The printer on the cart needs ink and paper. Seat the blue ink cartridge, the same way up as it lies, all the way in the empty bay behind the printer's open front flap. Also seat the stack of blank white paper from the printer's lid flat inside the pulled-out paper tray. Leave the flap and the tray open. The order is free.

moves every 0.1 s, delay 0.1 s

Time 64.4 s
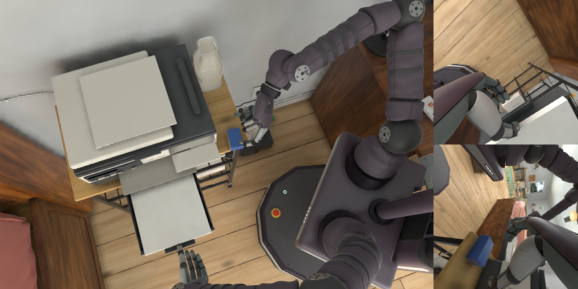C573 R522754344432571483523498403084t515492640i523592641m506592640r491532570l478532563e635691411 L474770248469537588488407535049t516490639i521426641m504426640r487425636l472422621e552660227

L495500517t499501500
R502501500 L497500511
hold
hold
hold
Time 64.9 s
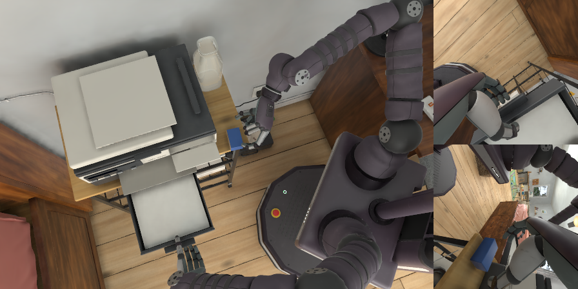C573 R523756344432571482525500403084t515492640i523592641m506592640r491532570l478532563e634691412 L473771252470537588488407535050t515491639i521426641m504426640r487425636l472422621e551660229

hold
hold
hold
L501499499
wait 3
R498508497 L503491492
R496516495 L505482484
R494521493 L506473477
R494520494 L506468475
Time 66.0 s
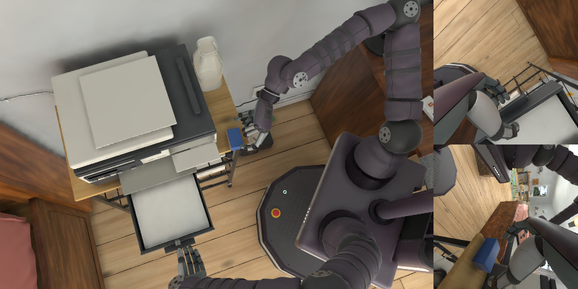C573 R522760343432571482525500403084t515492640i523592641m506592640r491532570l478532563e631693412 L474766248469537588487407535050t515491639i521426641m504426640r487425636l472422621e554658227

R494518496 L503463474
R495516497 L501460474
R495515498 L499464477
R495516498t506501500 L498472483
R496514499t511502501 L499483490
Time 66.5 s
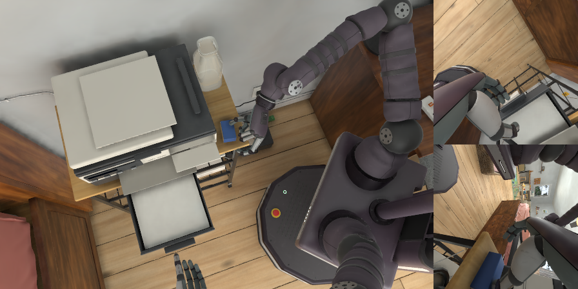C573 R519766341430570483525502403086t503490638i523592641m506592640r491532570l478532563e627694412 L474751238469537588488407535050t515491639i521426641m504426640r487425636l472422621e562655223

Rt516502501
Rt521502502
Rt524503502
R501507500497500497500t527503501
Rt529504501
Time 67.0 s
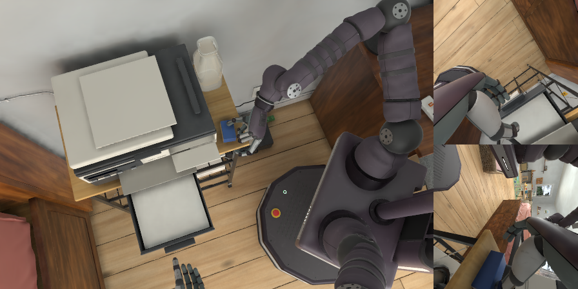C573 R518767341429569485525504403086t502491638i523592641m506592640r491532570l478532563e626693411 L474749237469537588488407535050t515491639i521426641m504426640r487425636l472422621e563655222

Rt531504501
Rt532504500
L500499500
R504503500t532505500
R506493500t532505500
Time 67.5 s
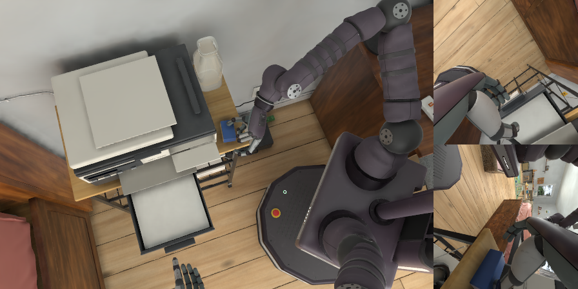C573 R518766341429569485525505403085t506492639i523592641m506592640r491532570l478532563e626692411 L474749237469537588488407535050t515491639i521426641m504426640r487425636l472422621e563655222

R508481504495501496500
R509473511496504496500t528505499
R505474519496506497500t520503499
R499481524497508498500t512501499
R495489521498506499500t488496501
